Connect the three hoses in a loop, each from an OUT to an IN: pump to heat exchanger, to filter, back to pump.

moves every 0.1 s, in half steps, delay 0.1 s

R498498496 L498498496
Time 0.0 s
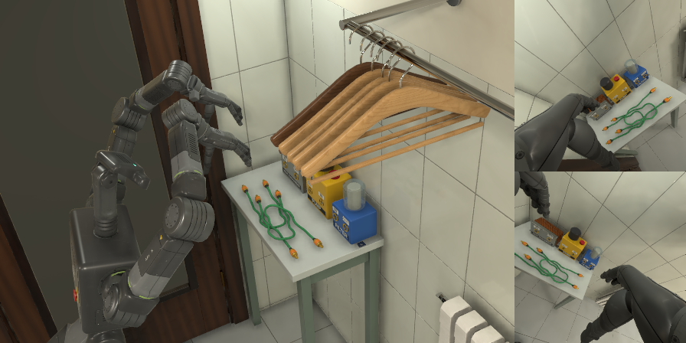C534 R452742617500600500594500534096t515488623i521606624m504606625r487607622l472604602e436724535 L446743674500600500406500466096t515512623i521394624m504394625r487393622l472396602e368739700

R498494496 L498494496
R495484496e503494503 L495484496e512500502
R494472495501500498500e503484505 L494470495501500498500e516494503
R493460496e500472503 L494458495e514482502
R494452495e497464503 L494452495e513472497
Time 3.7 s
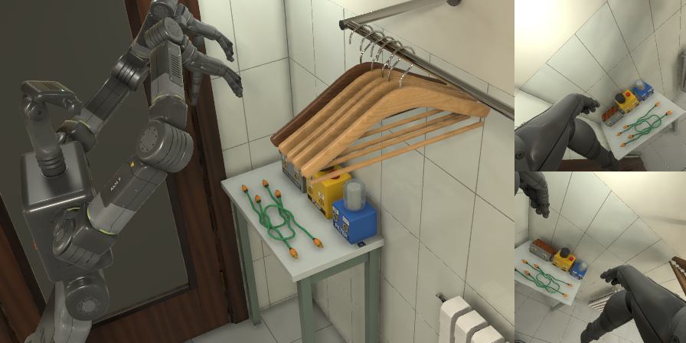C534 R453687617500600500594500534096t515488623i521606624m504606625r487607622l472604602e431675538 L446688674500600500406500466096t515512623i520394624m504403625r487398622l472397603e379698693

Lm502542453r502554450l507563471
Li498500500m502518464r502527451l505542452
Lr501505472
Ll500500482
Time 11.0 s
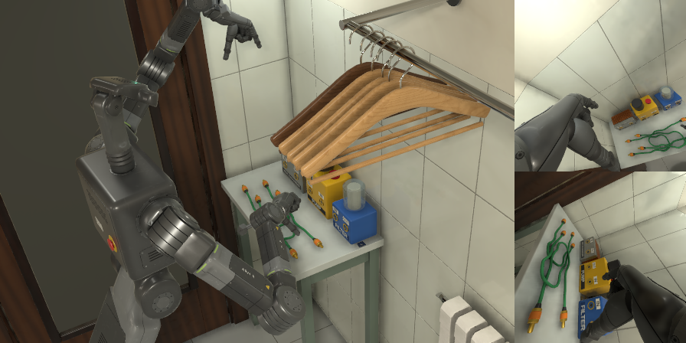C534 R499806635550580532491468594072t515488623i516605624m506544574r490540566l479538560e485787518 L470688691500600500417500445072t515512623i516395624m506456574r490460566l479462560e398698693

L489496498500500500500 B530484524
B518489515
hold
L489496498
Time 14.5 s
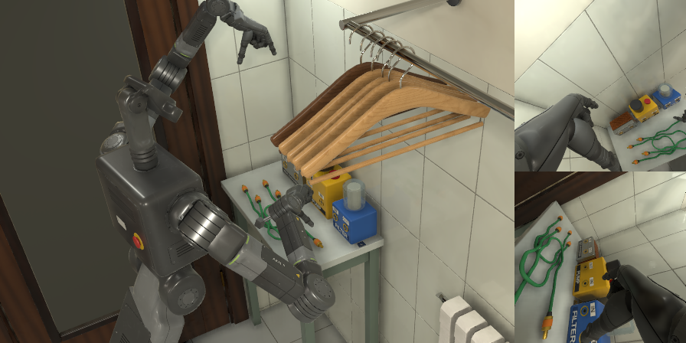C534 R507805642548580535485468593072t515488623i516605624m506544574r490540566l479538560e504787527 L479699698496600499409496458072t515512623i516395624m506456574r490460566l479462560e407705697

L529588504499548501500e509574514
L529596504497552497500e508584512
Re499500501 L527606506497554495500e502592510
L523612507497556492500e497600506
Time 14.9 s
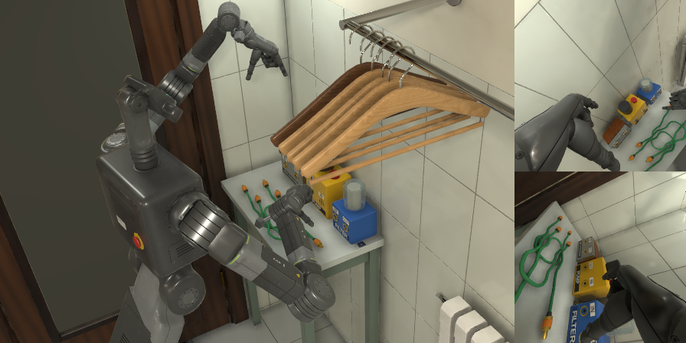C534 R507805642548580535485468593072t515488623i516605624m506544574r490540566l479538560e504787527 L485717699495600499401495491072t515512623i516395624m506456574r490460566l479462560e409719699

L519616506498554487500e492600503
L516618506499552483500e483604498
L512622505500550479500e477606493
L506622505501546474500e471608487
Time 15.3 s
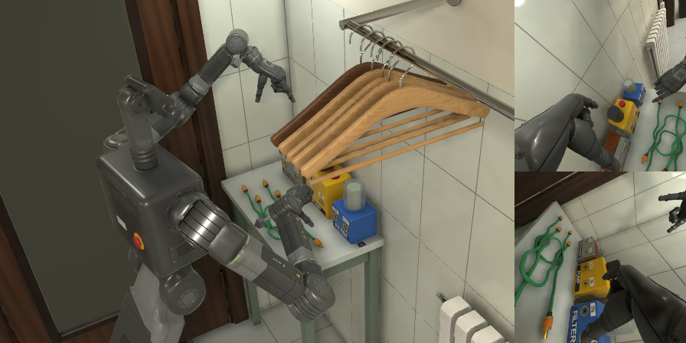C534 R507805642548580535485468593072t515488623i516605624m506544574r490540566l479538560e504787527 L490740701504600499404504527072t515512623i516394624m506456574r490460566l479462560e407739700

L499620507504540471500e464604484
L492620509505536470500e458602478
L486616509507530468500e453594474
L482612511508526470500e452588470
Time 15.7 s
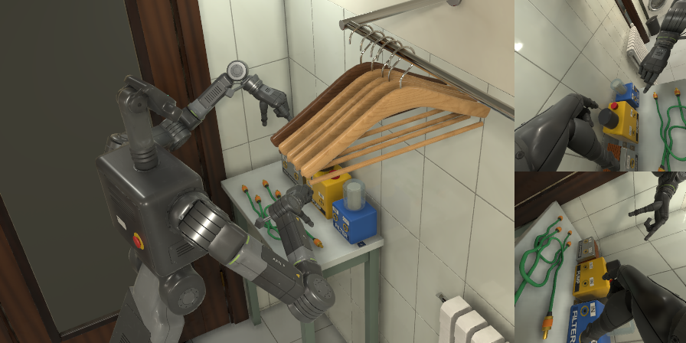C534 R507805642548580535485468593072t515488623i516605624m506544574r490540566l479538560e504787527 L490764702522597498417520552072t515512623i516394624m506456574r490460566l479462560e401759697

L477606511511520470500e447580469
L472600513513516471500e446570468
L468592512514512475500e443562468
L467582513514508478500e447552469
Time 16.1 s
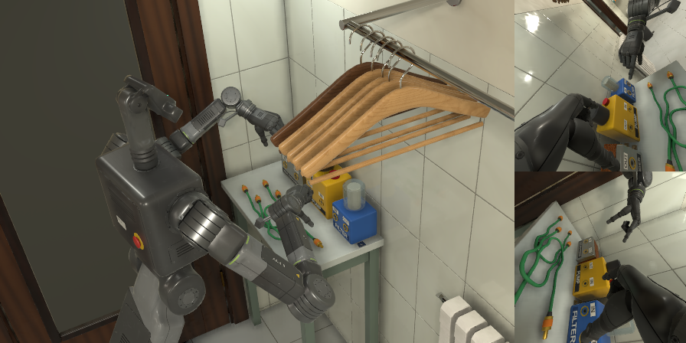C534 R507805642548580535485468593072t515488623i516605624m506544574r490540566l479538560e504787527 L486784705541591500430532564072t515512623i516394624m506456574r490460566l479462560e390775691

L465576512516504479500e449546467
L465566512516502482500
L467556510513502485500
L471546509512500489500
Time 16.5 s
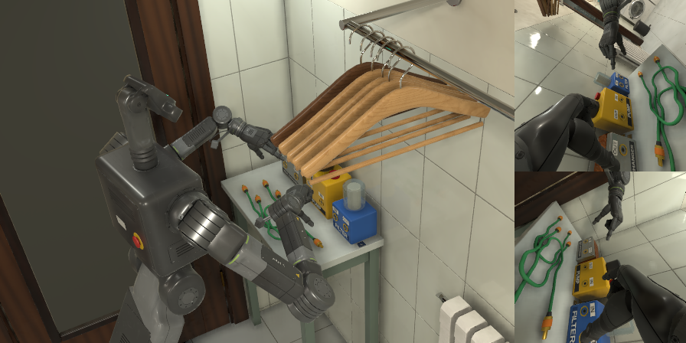C534 R507805642548580535485468593072t515488623i516605624m506544574r490540566l479538560e504787527 L480799708553584508436534569072t515512623i516394624m506456574r490460566l479462560e380784685

L475536507511500491500
L479528503508500494500
L486516501507500495500
L493506499
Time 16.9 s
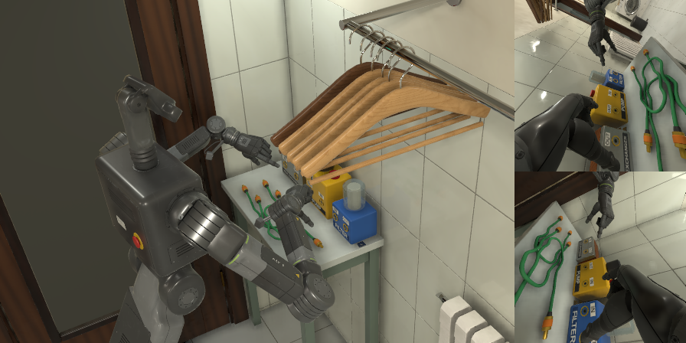C534 R507805642548580535485468593072t515488623i516605624m506544574r490540566l479538560e504787527 L476806710558581513438533571072t515512623i516394624m506456574r490460566l479462560e374788681

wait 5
L500496497
hold
hold
hold
R487510494497508500500t500505501i500495501 L505506486t500495501i500505501
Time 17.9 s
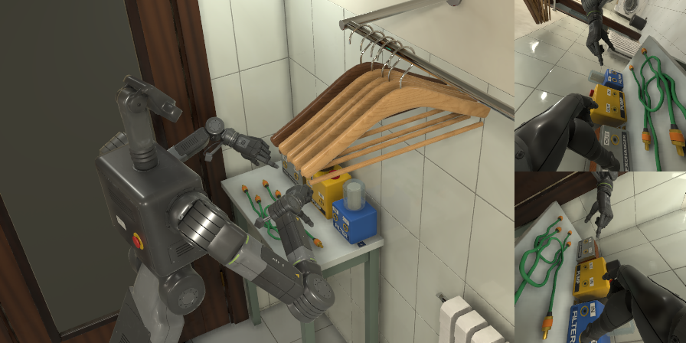C534 R507805642548580535485468593072t515488623i516605624m506544574r490540566l479538560e504787527 L475806710558580514438533571072t515512623i516394624m506456574r490460566l479462560e373789680

R471522487496518502500t500511501i500489501 L510516474t500489501i500510501
R451538480492528503500t500512501i500489501 L516528458t500488501i500511501
R443546476489538503500t500513500i500488500 L517534451t500487500i500513500
R446546479486546504500t500512500i500487500 L519534449t500488500i500513500
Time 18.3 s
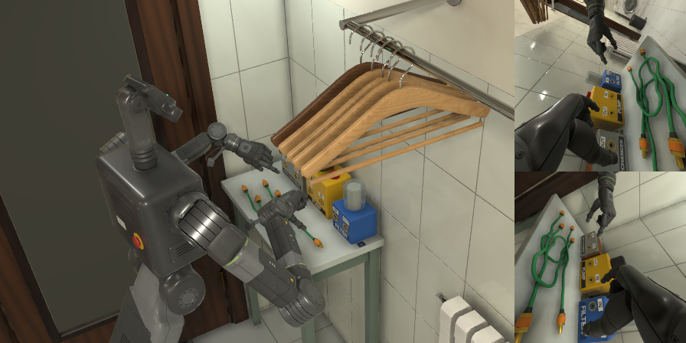C534 R501811639551582526498472596055t515499624i516594625m506544574r490540566l479538560e498792528 L477810705558580514438533571055t515501624i516406625m506456574r490460566l479462560e373790678

R460540485483554504500t500513500i500487500 L515528460t500487500i500513500
R474532493482558505500t500514500i500487500e428538580 L511518472t500486500i500513500
R484526499482560505500t500512500i500488500 L508512483t500488500i500513500
R493520502482558505500t500510500i500495500 L505506491t500490500i500505500
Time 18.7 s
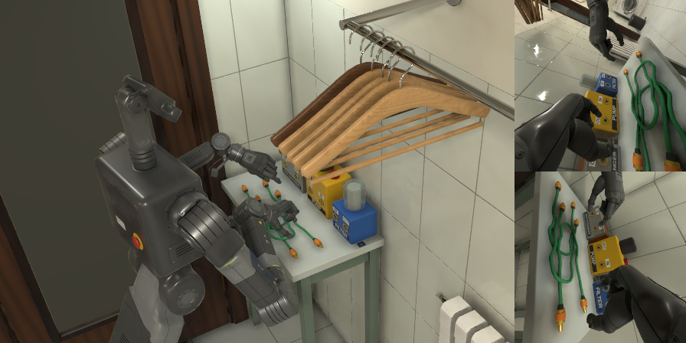C534 R494819636552585498533482593031t515515624i516578625m506544574r490540566l479538560e482803539 L480815698558580514438533571031t515485624i516422625m506456574r490460566l479462560e373794674

R495520503482558505500t500503500i500496500 Lt500497500i500504500
R496518502482554505500t500502500i500497500 Lt500498500i500503500
R494516500485546505500t500499500i500499500e475488569 L500498497t500501500i500501500
R499512499489538503500t501511498i501489498m500500499r500501498l500501498e500482557 Lt501490498i501510498m500500499r500500498l500499498
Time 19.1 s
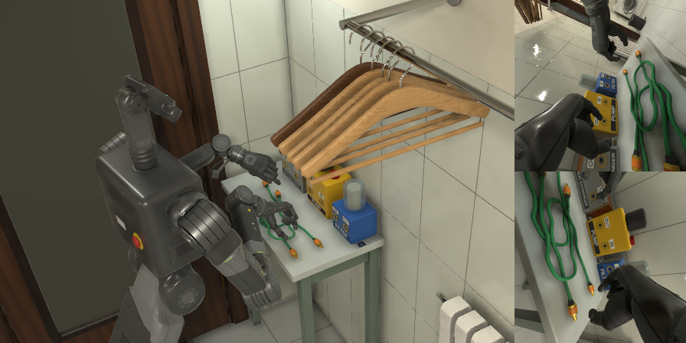C534 R492823635543585469565494575022t515521624i516572625m506544574r490540566l479538560e471805556 L480816698558580514438533571022t515479624i516429625m506456574r490460566l479462560e373794674

R500510500490532502500t500502500i499499500m500500501r500501500l500501500e512480546 Lt500498500i499501500m500500501r500500499l500499500
R501508499493522502500t500509499i500492499m500500499r500500499l500500499e510484533 Lt500492499i500507499m500500499l500500499
R499504499496514502500t499497501i499504501m500500501r500500501l500500501e508486524 Lt499503501i499496501m500500501r500500501l500500501
hold
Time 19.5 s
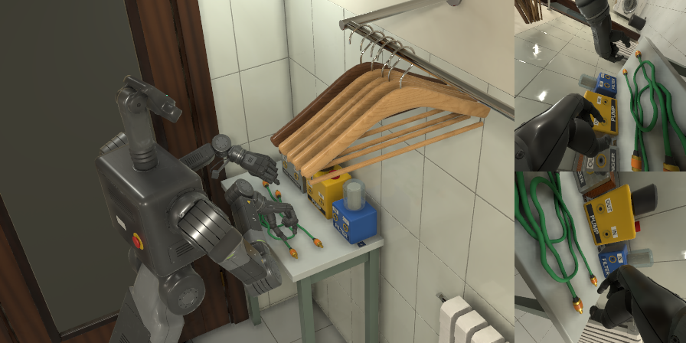C534 R492825635534583457579499561012t515527624i516566625m506544574r490540566l479539559e471801565 L481816697558580514438533571013t515473624i516434625m506456574r490460565l479461559e373795674

hold
R500498497500500500500
Rt500499500
R501498499
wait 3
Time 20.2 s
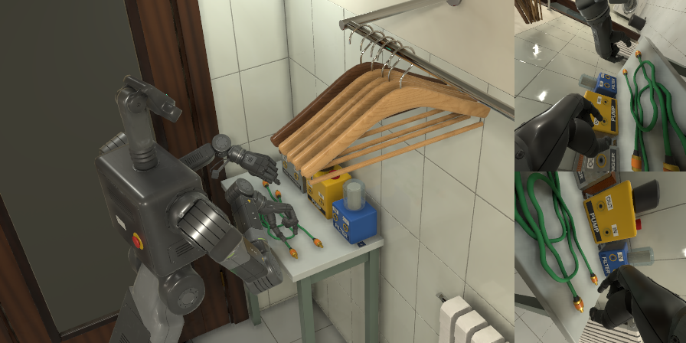C534 R492825635533583455580500560018t515524624i515570625m506544575r490540566l478539560e472800566 L480816697558580514438533571019t515477624i515430625m506456575r490460566l478461560e373795674

hold
hold
hold
R503498497
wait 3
R497516497500494500500t501503500i500498500e510500495
R496534496499488499500t501505500i500495500e511502485
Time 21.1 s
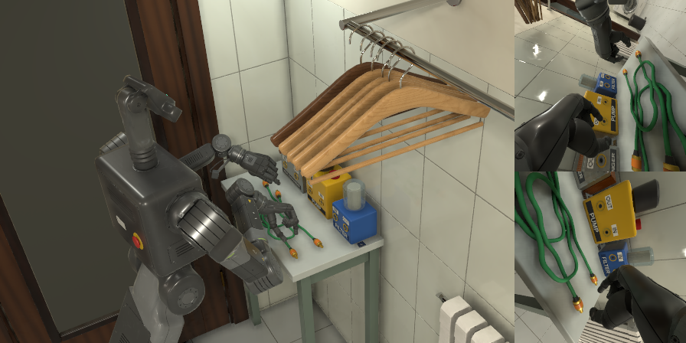C534 R492825635533583456580500560018t515524624i515570625m506544575r490540566l478539560e472800566 L480816697558580514438533571019t515477624i515430625m506456575r490460566l478461560e373795674

R496552496497484497500t500505500e507506477
R496558496499484499500t500505500i500495500
R497554497499488499500t500504500i500495500
R498540496t500504500i500495500
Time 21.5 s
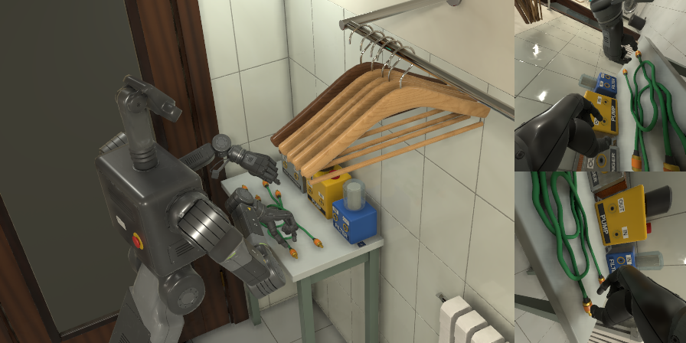C534 R491834635538582458574500567010t515529624i515565625m506544575r490540566l478539560e474801563 L480816697558580514438533571019t515477624i515430625m506456575r490460566l478461560e373794674

R499520499t500504500i501495500
R500508497t500504500i501495500
Rt500501500i500498500
Rt500509497i501491497m500500498r500500499l500500499
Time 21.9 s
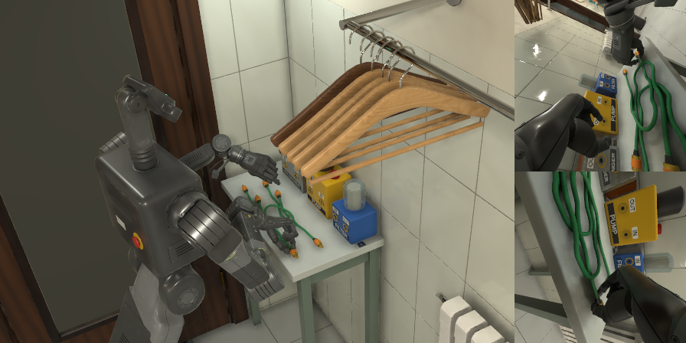C534 R491839635540582458572500569004t515533625i516560626m506544575r490540566l478539560e473802561 L480816697558580514438533571019t515477624i515430625m506456575r490460566l478461560e373794674

Rt501516495i503484494m500500497r500500497l501500497
Rt501516495i503483494m500500497
Rt500510497i501489496m500500497r500500497
Rt500512496i501487495m500500497r500500497l501500497
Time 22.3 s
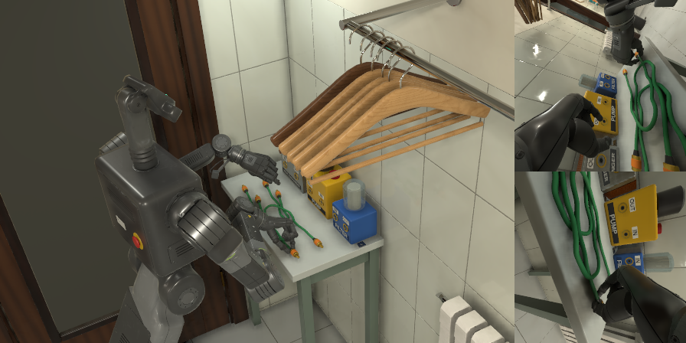C534 R491839635540582458573500569000t516536624i517558625m506544572r490540564l479539558e473802561 L480816697558580514438533571019t515477624i515430625m506456575r490460566l478461560e373794674

Rt500510497i501489496m500500497
R501492499500496500500t501512496i502487495m500500497r500500497
R501478499500490500500i502486495m500500497r500500497l500500498
R505460497500482500500t501513496m500500497l500500498
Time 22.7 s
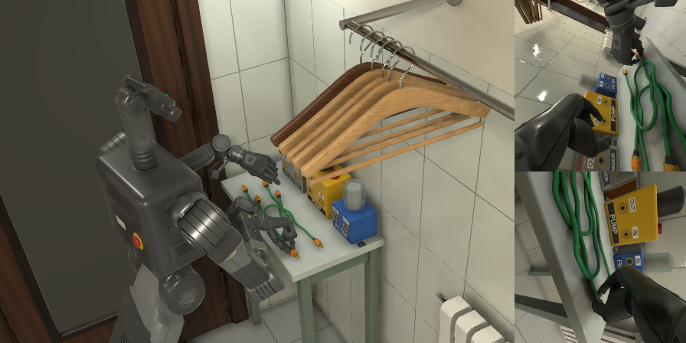C534 R491839635540582458572500569000t515536624i516558625m506544569r490540561l479539555e473802561 L480816697558580514438533571019t515477624i515430625m506456575r490460566l478461560e373794674

R510446495500472500500m500500497r500501497l500500498
R515448495499462501500m500500497l500501498
R520464496499456501500t501516494i503482493m500500497
R522482496496454502500t502519493i504479492m500501498r499501499e556484456
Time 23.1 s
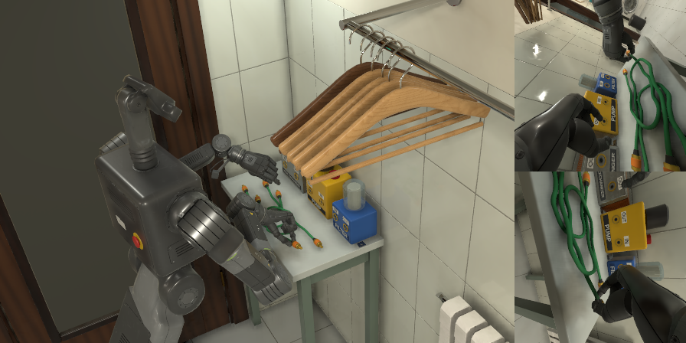C534 R493831635546582466559500581000t515536624i516558625m507544565r490541557l479540552e479801556 L480816697558580514438533571019t515477624i515430625m506456575r490460566l478461560e373794674

R522492496497454500500t502522491i504477490l500501499e556480456
R524494497497452500500t502525489i504474488r500501499
R524494497496452502500t501528487i501471485r500502499l500501499
R524494497496452502500t502529486i503470484
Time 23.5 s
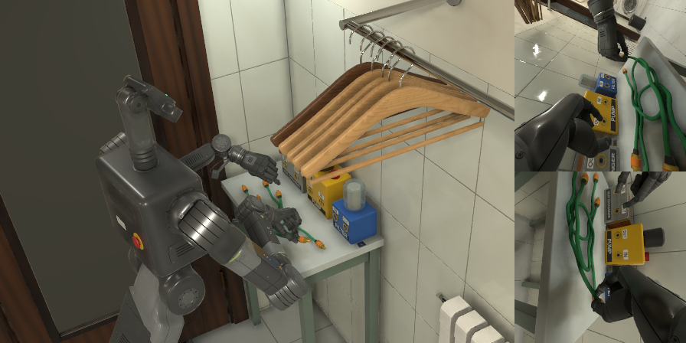C534 R498828635555581480531502595000t516537624i519557626m507545563r490542556l478541551e489798548 L481816697558580514438533571019t515477624i515430625m506456575r490460566l478461560e373795674

R524494497497452503500
R525494496497452503500
R527494494497454500500
R538496494494454500500
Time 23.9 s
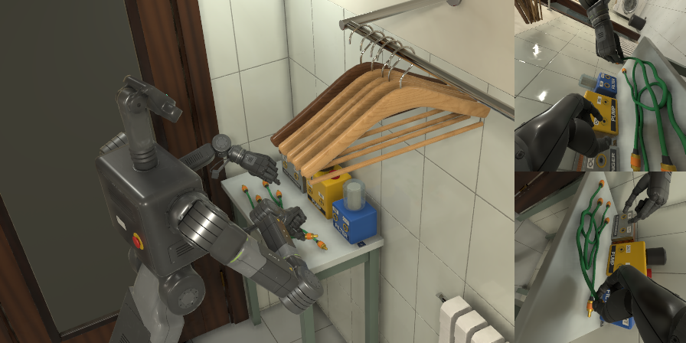C534 R502828636558581496499506600000t515537624i516557625m507545563r490543556l478542551e499792539 L480816697558580514438533571019t515477624i515430625m506456575r490460566l478461560e373795674

R556496491493454499500
R569494489493460499500
R569496486493468499500
R556496488493476499500t503526489i505472487
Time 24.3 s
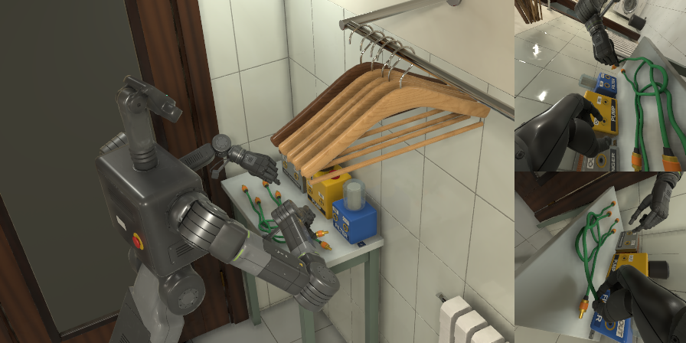C534 R512827635558581510470510595000t515537624i516557625m507545563r490543556l478542551e509782532 L480816697558580514438533571019t515477624i515430625m506456575r490460566l478461560e373795674

R539496492496484499500t503528487i505471485 L500498497
R521496495497490500500t502521492i504477490m500500499
Rt501514495i502484494
hold
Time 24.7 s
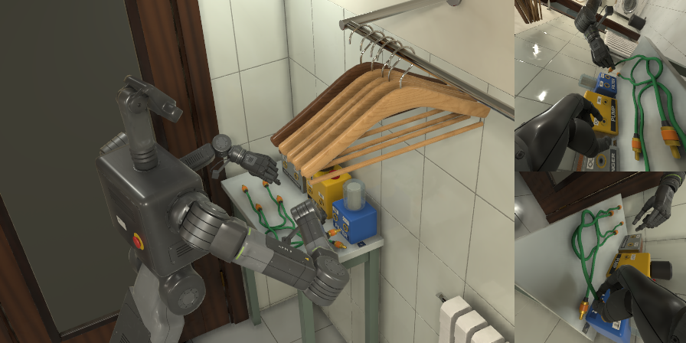C534 R520827634557581514458513590000t515537624i516557626m507545563r490543556l478542551e514775530 L481816697558580514438533571019t515477624i515430625m506456575r490460566l478461560e373795674

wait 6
R499498499
hold
hold
hold
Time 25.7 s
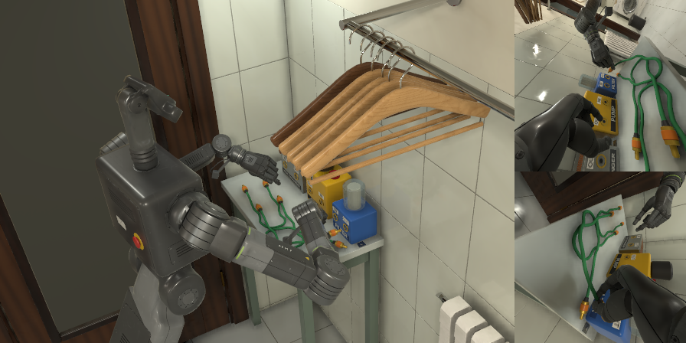C534 R521827634557581514458514590000t515536624i516558626m507545562r490543556l478542551e514775530 L481816697558580514438533571019t515477624i515430625m506456575r490460566l478461560e373795674

R509498502496484507500
R520498507492472515500
R530496511492470515500t502516495i503483494m500500501
R526496510495478512500t502519493i504480492
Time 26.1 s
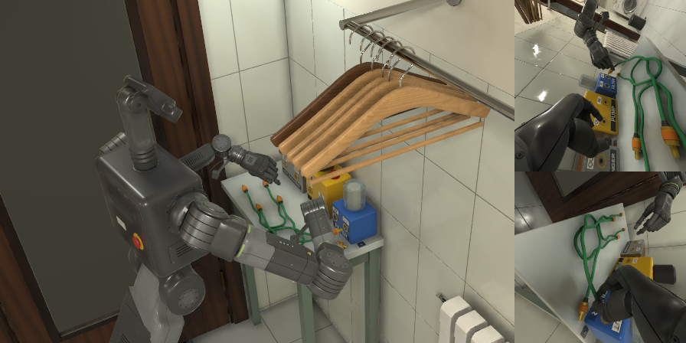C534 R523827635550585517447514584000t515536624i516558626m507545562r490543556l478542551e516771531 L481816697558580514438533571019t515477624i515430625m506456575r490460566l478461560e373795674

R517496508499488507500t502517494i503481493e512476514
R514496505t501515495i502484494
hold
Ri503484494
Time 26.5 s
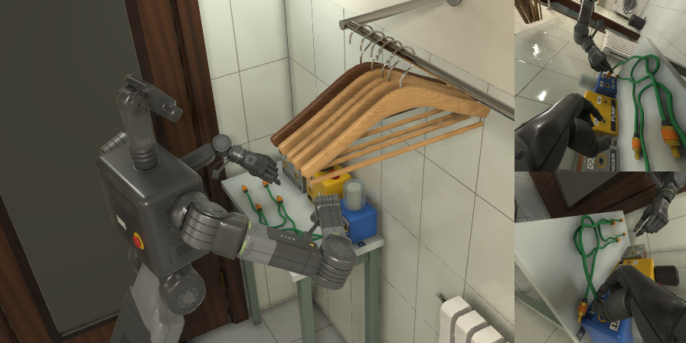C534 R526827637545587520441512579000t515536624i516558626m507545563r490543556l478542551e519766533 L481816697558580514438533571019t515477624i515430625m506456575r490460566l478461560e373794673

hold
hold
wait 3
R501496499
hold
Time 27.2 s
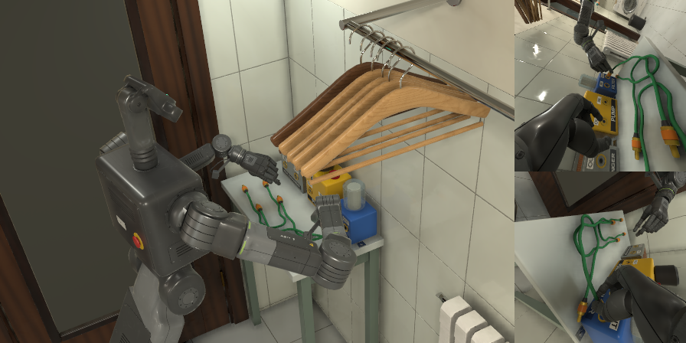C534 R526827637545587520441512580000t515536624i516558626m507545563r490543556l478542551e519766534 L481816697558580514438533571019t515477624i515430625m506456575r490460566l478461560e373794673

hold
R503496497504498493500
R507496495511496485500t501517494i502482493
R510496495517496475500i502481493
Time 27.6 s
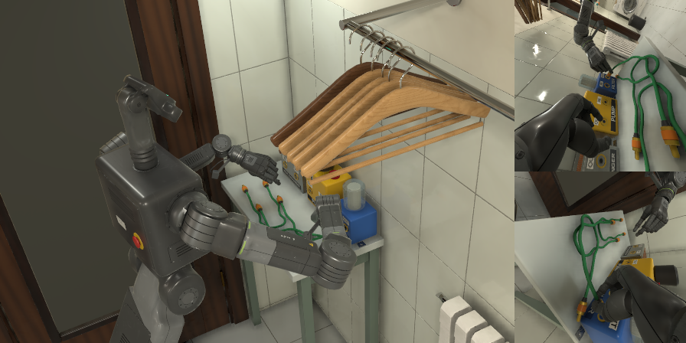C534 R527827637546586521441513579000t516536624i516558626m507545563r490543556l478542551e519766533 L481816697558580514438533571019t515477624i515430625m506456575r490460566l478461560e373794673

R512496495522496469500t501518493i503480492
R515498498525496466500t502519493i504479492
R520498499525496469500i504479491
R520498502517496478500t501519493
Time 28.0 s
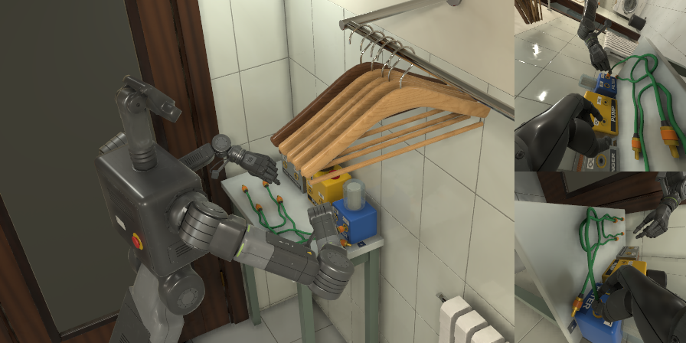C534 R528826637559573533440513579000t516537624i516558626m507545563r490543556l478542551e517770527 L480816697558580514438533571019t515477624i515430625m506456575r490460566l478461560e373794673

R521496503
R526494504t498518493i498480491
R530492505
R534492507
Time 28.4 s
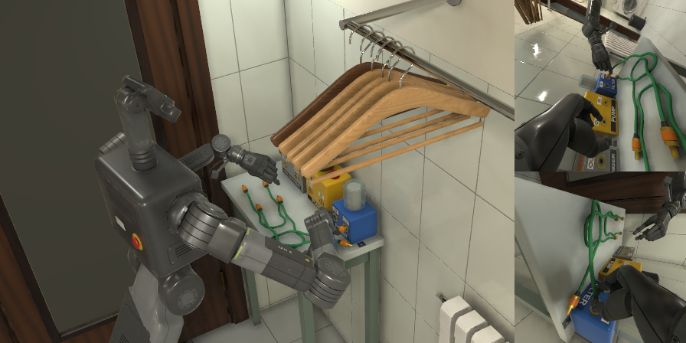C534 R529826637565566539440512579000t519538624i520559626m507545563r490543556l478542551e515773525 L480816697558580514438533571019t515477624i515430625m506456575r490460566l478461560e373794673

R536494505
R536494502
hold
Rt494507498i503483495l500500501
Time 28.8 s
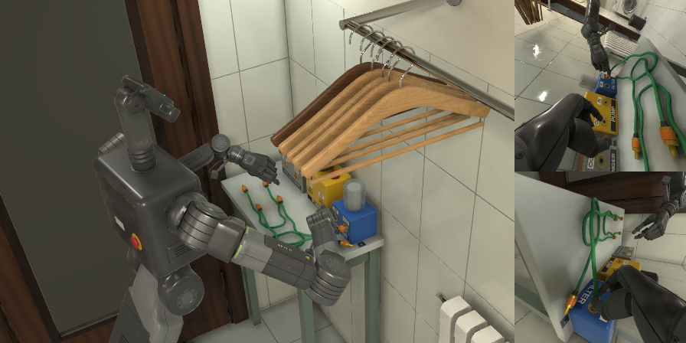C534 R530825637564566540439512578000t522541623i515561626m507545563r490543556l478542551e516771525 L480816697558580514438533571019t515477624i515430625m506456575r490460566l478461560e373794673

Rt493503500i502487497m500499502r500499502l501499502
R533498503t493503499m500499503r500499503l501499503
R531500501m500499504r500499504l501499503
R527502500m500500504r500499503
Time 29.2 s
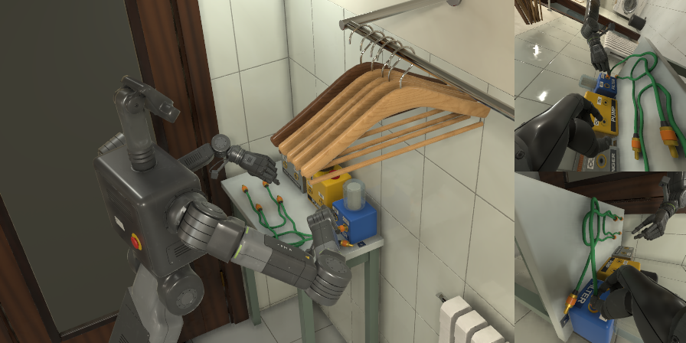C534 R530825637564566540439512578000t523542623i516562627m507544565r490542558l478541552e516771525 L480816697558580514438533571019t515477624i515430625m506456575r490460566l478461560e373794673

R524504497l500500502
R518506495
R517506493r500500501
hold
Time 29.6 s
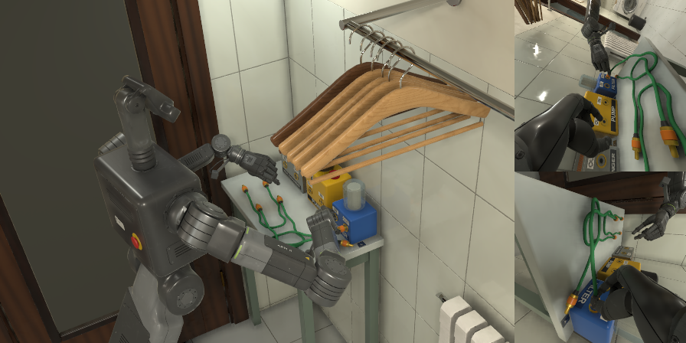C534 R530825637564565540439512578000t521541623i516562627m507544568r490541561l478540555e515771525 L480816697558580514438533571019t515477624i515430625m506456575r490460566l478461560e374794674

hold
R517500499
hold
Rt498504499l501499500
R518500500
R523500502
R524498503
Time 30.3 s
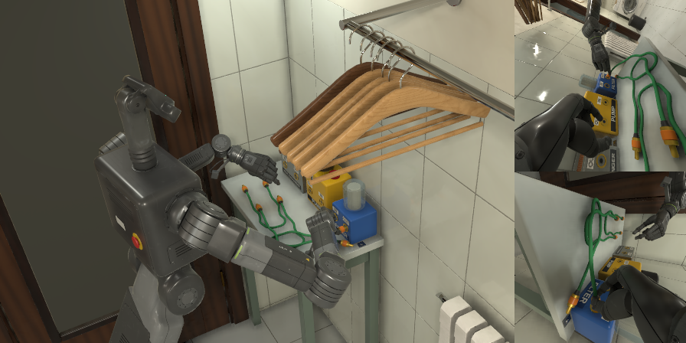C534 R530826637565565540439512579000t519540623i516562627m507544569r490541561l479540555e515772524 L480816697558580514438533571019t515477624i515430625m506456575r490460566l478461560e373794673

R529498504i501487496
Rt496504499
hold
hold
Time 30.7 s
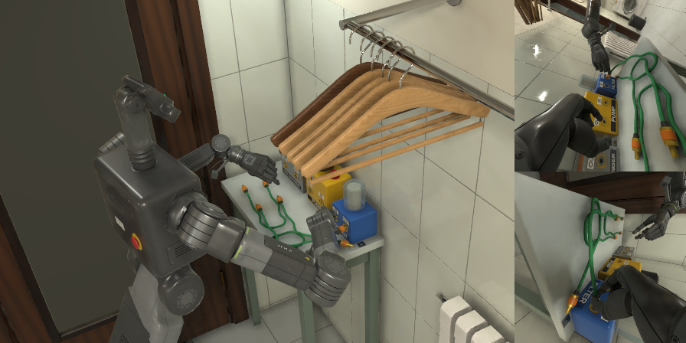C534 R530825637564566540439512578000t520541623i516562627m507544569r490541561l479540555e515771525 L480816697558580514438533571019t515477624i515430625m506456575r490460566l478461560e373794673

R530500503
R531500504
R536498505
R539498505
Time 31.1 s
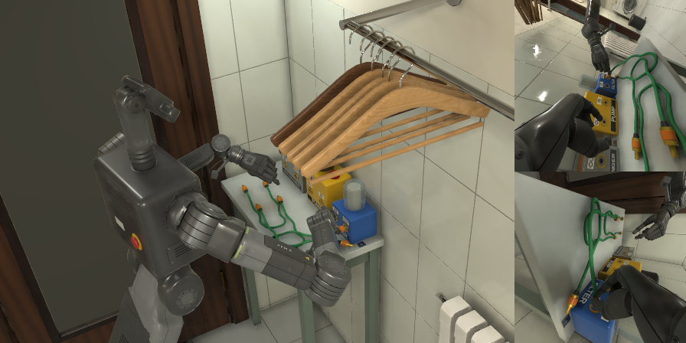C534 R530826637564566540439512578000t520541623i515562627m507544569r490541561l479540555e515771525 L480816697558580514438533571019t515477624i515430625m506456575r490460566l478461560e373794673

hold
hold
R517500499
R503502497
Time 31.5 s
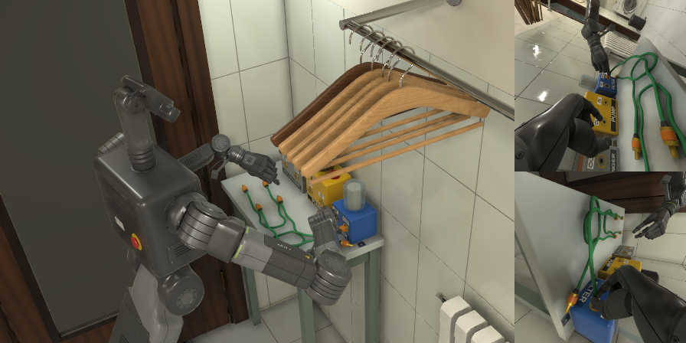C534 R531825637564566540439512578000t520541624i515562627m507544569r490541561l479540555e516771526 L480816697558580514438533571019t515477624i515430625m506456575r490460566l478461560e373794673

R493504496m500499501
R486504495
R488504495t498506498i502487496
hold
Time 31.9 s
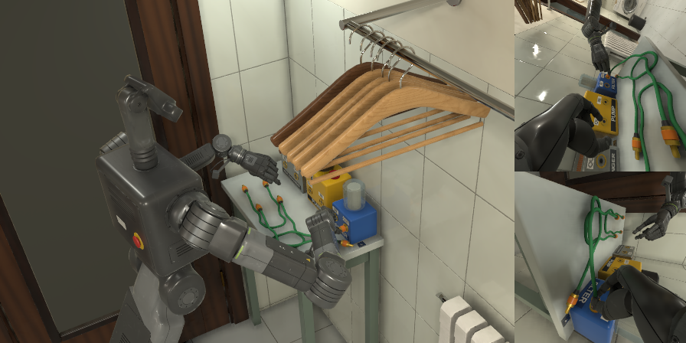C534 R530826637565565539440513579000t518539624i515560627m507543569r490541561l479540555e515773525 L481816697558580514438533571019t515477624i515430625m506456575r490460566l478461560e374794674

R494502495t499509497i502485495m500500499
hold
Rt499511496i503483494m500501498r500500499l500501499
R496502496t499509497i502485495m500500499
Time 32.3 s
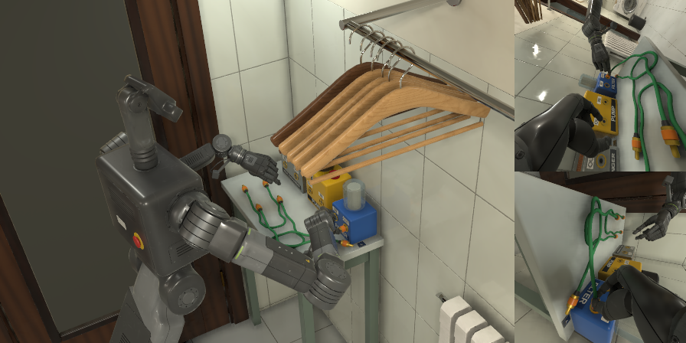C534 R530826637566564539440513579000t517539624i515559626m507543569r490541561l479540555e514774524 L481816697558580514438533571019t515477624i515430625m506456575r490460566l478461560e373794674

R497502497t499502498i501493497m500500502r500499502l500500502
R497500497t498493500i500502499m499500505r500500503l500500503
R496498496t498491500i499506499m499500505r500501503
R493490493t498490501m500499503r500500502l500500502
R488478492t500495501i500505500m500500502r500499503
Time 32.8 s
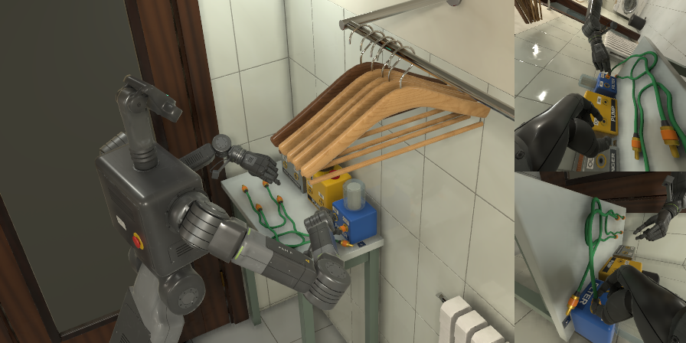C534 R529826637566565539440513579006t515532624i515562625m506544573r490542564l478540558e514774525 L481816697558580514438533571019t515477624i515430625m506456575r490460566l478461560e373794673

R481462491500504500500t500498500i500502500
R471446490501510501500l500499501
R467452498503524503500
R476476508505544507500
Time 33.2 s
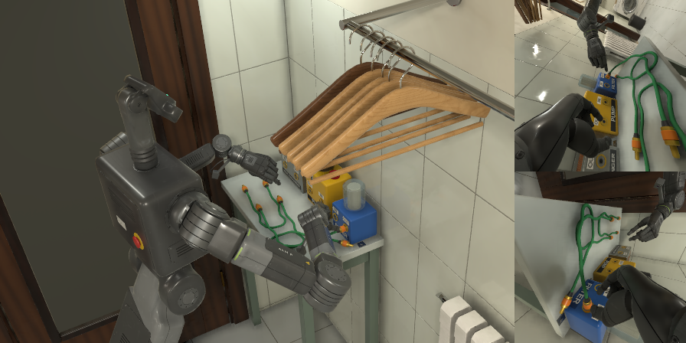C534 R525818635567565536444512582011t515529624i515565625m506544574r490540566l478539559e514773523 L481816697558580514438533571019t515477624i515430625m506456575r490460566l478461560e373794673

R483500519506558508500
R490510523508566510500l501500500
R491514525507566507500
R493516523506566508500e441556581
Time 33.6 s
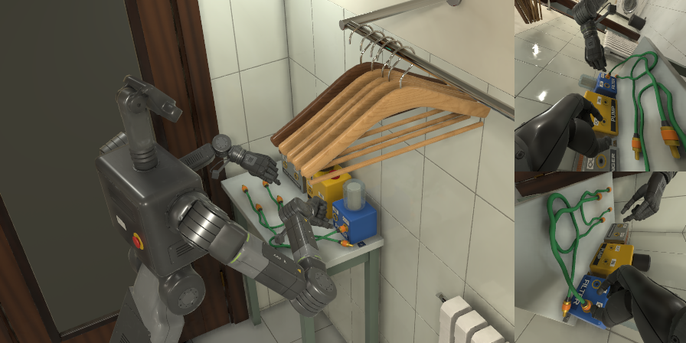C534 R523818638572568512478506597011t515528624i515565625m506544574r490540566l479539559e505785530 L481816697558580514438533571019t515477624i515430625m506456575r490460566l478461560e373794673

R493514523506566508500e444544587
R494514524506566508500
R494514522507564507500
R495512520506558505500
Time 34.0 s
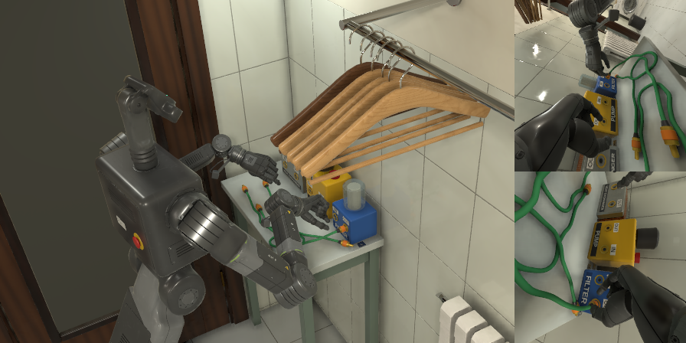C534 R522822642567573484522502598011t515528624i515565625m506544574r490540566l479539559e494795546 L481816697558580514438533571019t515477624i515430625m506456575r490460566l478461560e373795674

R497510516506548505500
R498508511503540505500
R499506507503530503500
R499502504501520501500
